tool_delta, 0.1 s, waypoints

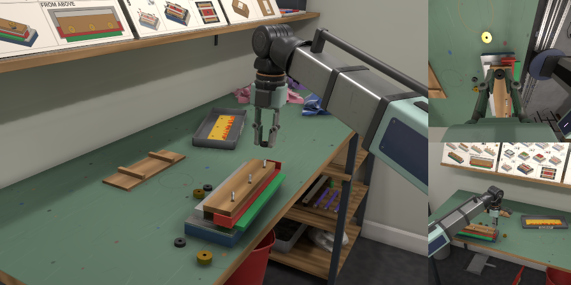R 131 350 937, 0 100 1, 90 0 -44, 21. Base. Camera 469, 1 36 93, 100 -3 0

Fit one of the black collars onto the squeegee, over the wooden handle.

R457517510500499500495 B500500500
